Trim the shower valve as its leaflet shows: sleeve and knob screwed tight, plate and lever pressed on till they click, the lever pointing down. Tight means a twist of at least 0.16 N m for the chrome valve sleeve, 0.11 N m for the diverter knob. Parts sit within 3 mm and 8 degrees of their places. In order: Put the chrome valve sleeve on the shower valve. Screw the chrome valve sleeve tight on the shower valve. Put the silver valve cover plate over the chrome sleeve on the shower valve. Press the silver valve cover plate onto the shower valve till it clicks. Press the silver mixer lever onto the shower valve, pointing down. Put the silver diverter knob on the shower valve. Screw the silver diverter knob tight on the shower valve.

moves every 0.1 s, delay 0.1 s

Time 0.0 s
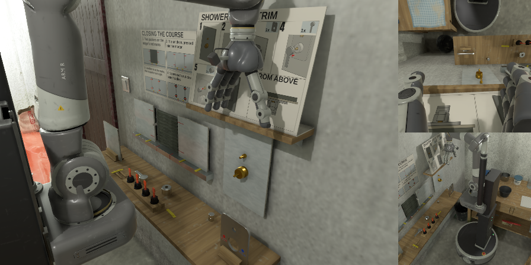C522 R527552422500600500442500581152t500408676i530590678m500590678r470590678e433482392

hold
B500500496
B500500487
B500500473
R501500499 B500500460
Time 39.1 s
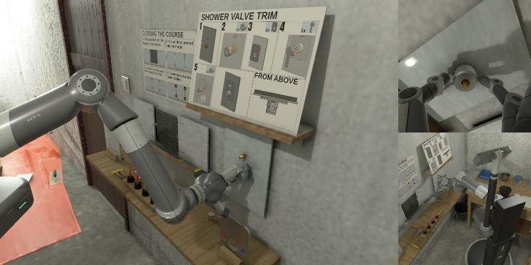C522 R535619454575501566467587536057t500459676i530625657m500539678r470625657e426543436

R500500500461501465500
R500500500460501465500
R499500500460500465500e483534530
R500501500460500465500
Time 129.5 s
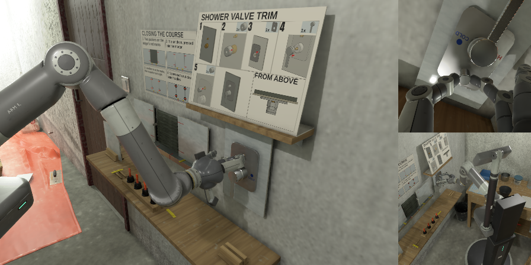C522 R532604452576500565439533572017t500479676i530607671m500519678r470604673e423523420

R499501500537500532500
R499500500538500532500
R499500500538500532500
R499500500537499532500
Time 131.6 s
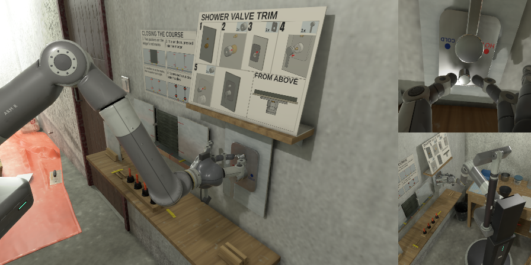C522 R532604452575501566435516574029t500473676i530616664m500525678r470616664e424522416

R500500501463501468500i500509492r500505496
R499500501466500470500i500505496
R500499500480500482500i500504496r500502498
R501500499494501494500
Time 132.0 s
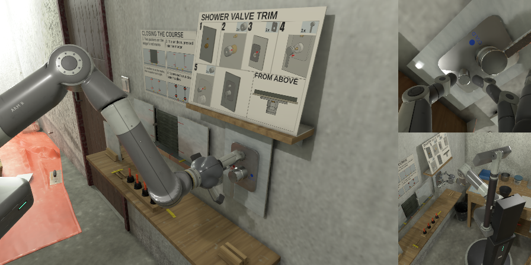C522 R532604452576501565459579546029t500473676i530622660m500525678r470623658e421527428

hold
hold
Rt500505500m500496500
Rm500495500
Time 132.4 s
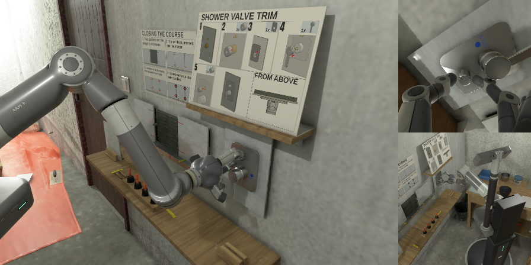C522 R532604452576500565464583542029t500473676i530624657m500525678r470624657e421527429

Rt500506500m500495500
R499500500501500501500t500506500m500495500
Rt500501499m500498499
R500500500501500501500t500509497i500496503m500486495r500497503
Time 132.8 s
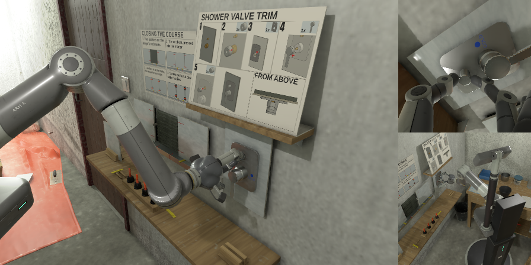C522 R532604452576500565463583543021t500477676i530625657m500521678r470624657e421527429

R500500500501500501500t500517492i500493506m500474488r500493506
R500500500504500504500t500523490i500492506m500466484r500493506
R500500499517500515500i500492506m500468484r500492506
R499500499531500526500t500523490i500492506m500467484r500492506
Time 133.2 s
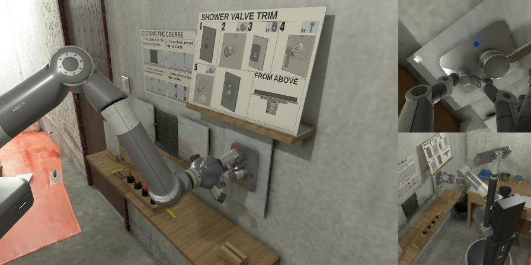C522 R532604452576501565461580545018t500478675i530619661m500519677r470619662e421527428

R500500499537500531500i500492505r500492506
R500500499538500532500i500492505m500468484r500492505
R499500499538500532500i500492505r500492505
R499500499538500532500i500492504r500493504e505494476
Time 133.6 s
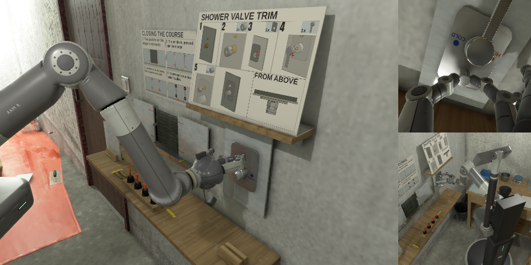C522 R532604452576500565437524574017t500479675i530609668m500519677r470610669e424523417

R499500500537499532500i500493504r500492504
R499500500538499532500i500493504
R499500499538500532500r500494503
R500500499535500530500i500495503r500494503
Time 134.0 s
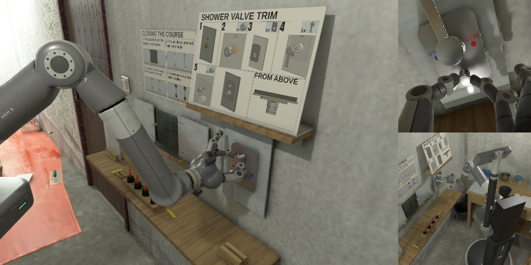C522 R532604452576500565444450566017t500479675i530601673m500519677r470601674e426521406

R499500499521500518500
hold
R499500500500499501500
hold
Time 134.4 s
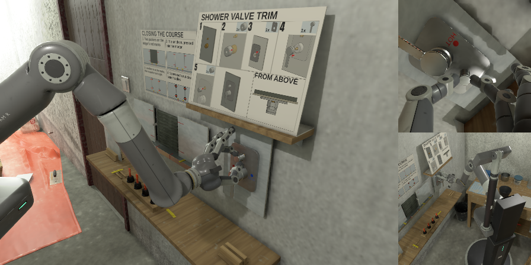C522 R532604452576500565463418544017t500479675i530596676m500519677r470595676e428520399

hold
Rt500517493i500499500m500475489
R499500500499500499500t500506498m500491497
R499500500498500498500t500499500i500501500m500501500
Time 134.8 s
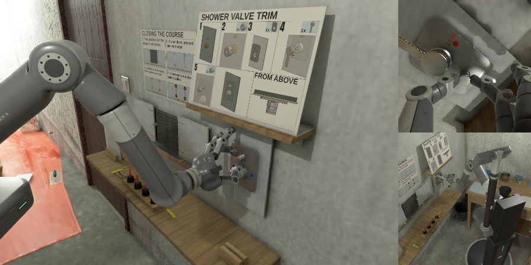C522 R532604452576501565463418544018t500479675i530595676m500519677r470595676e428520399

R499500500495500495500t500498500i500501500m500502500
R500500500482500485500t500497500m500503500
R500500500469500474500t500497500m500503500e495501524
R500499500463500469500
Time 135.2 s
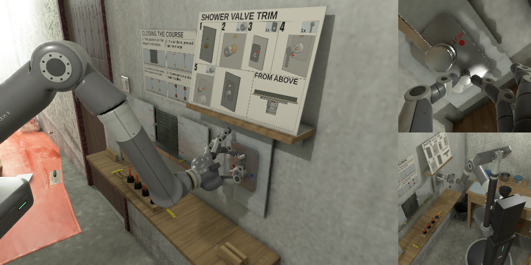C522 R532604452576500565450436558024t500476676i530596676m500523678r470595676e427520401

R500499500462500468500t500498500i500510494m500502500r500511494
R500499499463501468500t500498500i500517490r500517491
R500500500463501468500i500517490m500501500r500520488
R500501501463500468500i500515490r500516489
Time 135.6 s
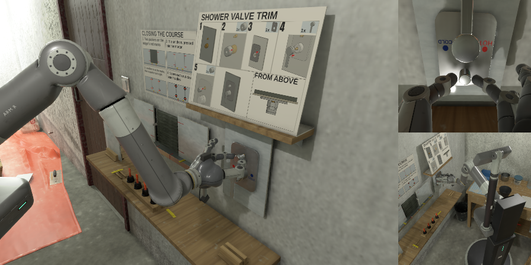C522 R532604452576501565435506576028t500473676i530607669m500525678r470607670e425521413

R500500501463500468500i500512491r500512490e494510529
R500499500463500468500i500510492r500509492
R500500500466500470500r500506495
R500500500479501482500i500504497
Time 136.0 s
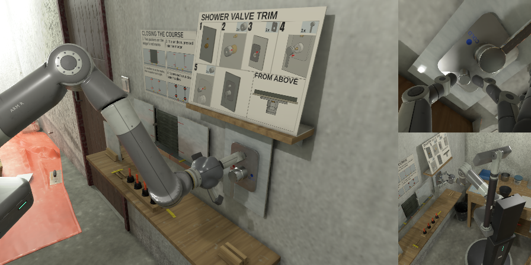C522 R532604452575501566455573551029t500473676i530622659m500525678r470622659e422525425

R500500500493501494500
hold
hold
Rt500504500m500496500
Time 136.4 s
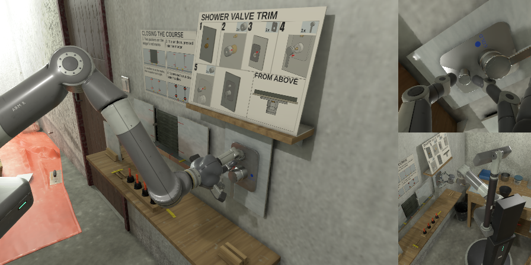C522 R532604452576501565464583541029t500473676i530625657m500525678r470624657e421527429

Rt500505500m500495500
R500500499501500501500t500505500
Rt500505500m500495500
R500500500501500501500t500504499m500495498
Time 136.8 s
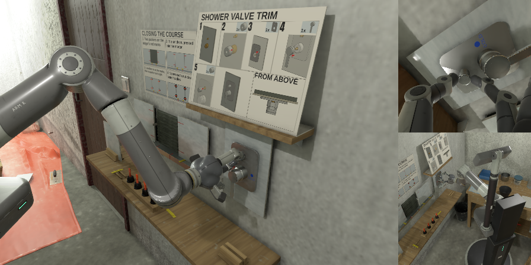C522 R532604452576501565463583542022t500476676i530625657m500521678r470624657e421527429

Rt500511496i500497503m500482493r500495504
R500500500502500501500t500519492i500493506m500470486r500493506
R500500500505500503500t500522490i500491508m500467484r500492506
R500500499517500514500t500523490i500492506m500467484r500492506
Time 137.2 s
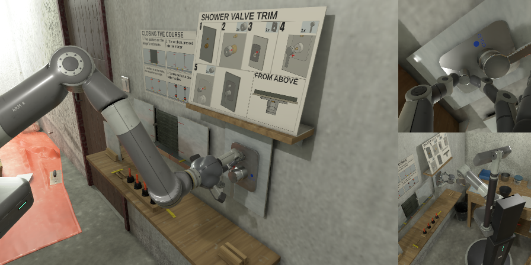C522 R532604452576500565462581545018t500478676i530621661m500519677r470620661e421527429

R500500499531500526500i500492506r500492506
R500500499537500531500i500493505r500492505
R500500499538500533500i500497502r500492505
R500500499537500533500r500492505e505492476
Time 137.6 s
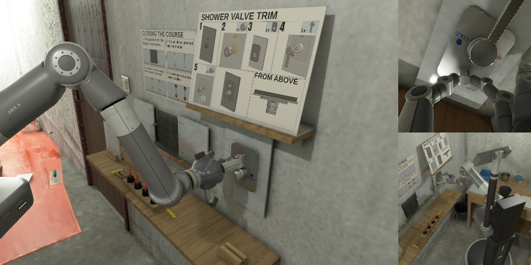C522 R532604452576500565439533572017t500478675i530608670m500519677r470610668e423524420

R500500499537500532500i500501499r500492505
R500500500538500532500r500492505
R500500500538500532500r500491504
R500500499537499532500
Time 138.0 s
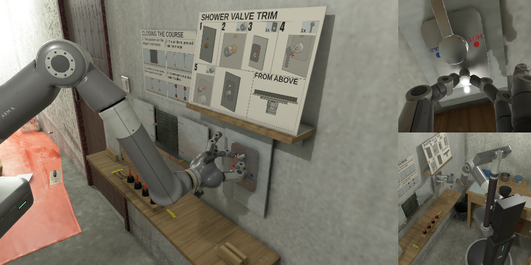C522 R532604452576500565441458569017t500478675i530603673m500519677r470601674e426521409

R500500500534499529500
R499500500521500518500
R499500500507500506500
hold
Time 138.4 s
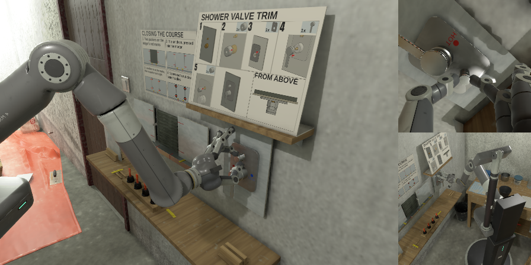C522 R532604452576500565463418544017t500478675i530603674m500519677r470595676e428520399

hold
Rt500512496i500503498m500483494
R499500500499500499500t500499500i500501500m500499500
R499500500498500499500t500498500m500501500
R500500500495500496500t500497500m500502500
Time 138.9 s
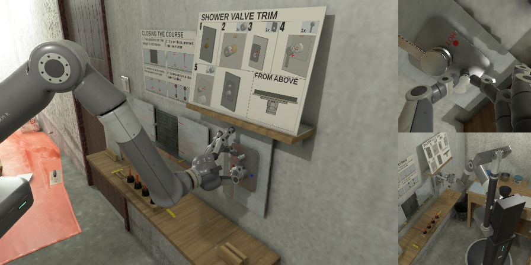C522 R532604452576500565462419544019t500478676i530602674m500520678r470595676e428520399

R500500500482500485500t500497500m500503500e497501516
R500500500469500474500m500503500r500502499
R500500501463500469500i500501499m500503500r500504498
R500500500462500468500t500499500i500510493r500513493
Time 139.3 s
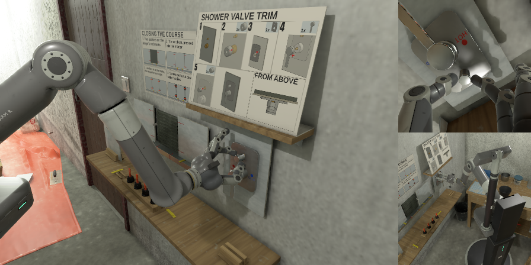C522 R532604452576501565447443562026t500474676i530603673m500523678r470595675e427520405

R501500499463500468500t500499500i500514490r500519489
R500500500463500468500t500499500i500515490r500517490
R500500500463501468500i500512490r500512492
R500499500463501468500t500499500i500509493r500510493e492509530
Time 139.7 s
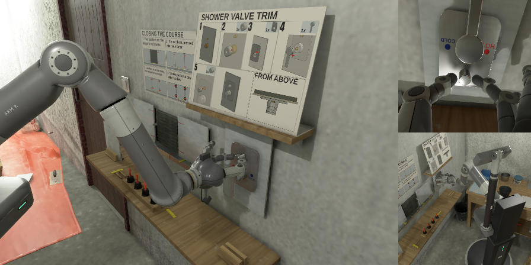C522 R532604452575501566435516574029t500473676i530615665m500525678r470613666e424522415

R500499500463500468500i500506495r500508493
R500500501465500470500r500506495
R500500500479501481500
Ri500502498r500505496
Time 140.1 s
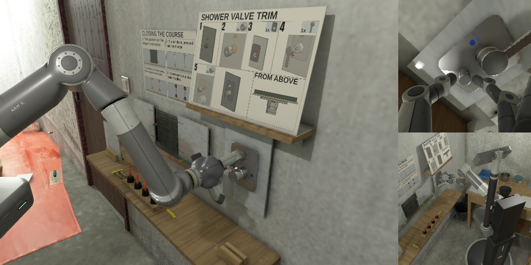C522 R532604452576501565459579546029t500472676i530624658m500525678r470621660e421527428

hold
Rr500503497
Rt500505500i500502498m500496500
Rt500506500m500495500
